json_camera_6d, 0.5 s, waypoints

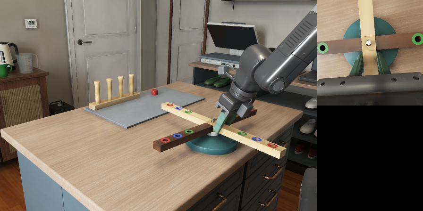R 188 62 829, -28 76 59, 77 -19 61, 29. Base. Camera 397, 3 -94 -33
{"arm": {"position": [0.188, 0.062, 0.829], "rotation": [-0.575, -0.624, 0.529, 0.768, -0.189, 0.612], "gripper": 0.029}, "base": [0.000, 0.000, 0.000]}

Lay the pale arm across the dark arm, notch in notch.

{"arm": {"position": [0.188, 0.066, 0.830], "rotation": [-0.578, -0.632, 0.517, 0.764, -0.197, 0.614], "gripper": 0.000}, "base": [0.000, 0.000, 0.001]}
